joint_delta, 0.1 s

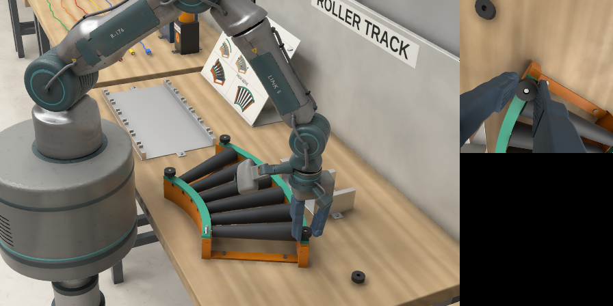R joints 58 46 100 0 34 -119, 331 -475 934, -1 0 -100, -88 47 0, 27. Torso joints 295. Base. Camera -534 -1235 1838, 56 65 -52, 77 -64 3

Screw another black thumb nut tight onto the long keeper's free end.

R496498505510497795474 B500500500
